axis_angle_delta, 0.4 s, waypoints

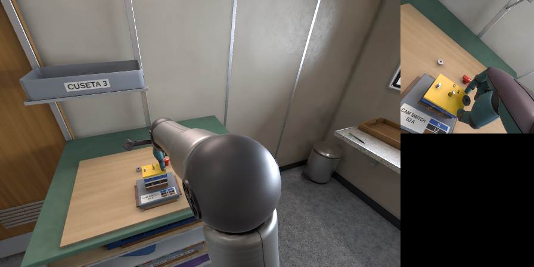R 587 76 133, -1 -2 -100, 100 0 -1, 20, tips 14 22 124, 15 71 125, 6 43 71, -10 40 62, -22 40 57. Base. Camera 25 124 625, 79 -29 -55, -34 -94 0

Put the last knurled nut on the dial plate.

position: 0.8 0.6 1.6; rotation: 0.95 -0.31 -0.04 0.2; gripper: 2.0; thumb: 0.0 0.0 0.0; index: 0.0 0.0 0.0; middle: 0.0 0.1 0.3; ring: 0.0 0.0 0.3; little: 0.1 -0.1 0.3
base: 0.0 0.0 0.0
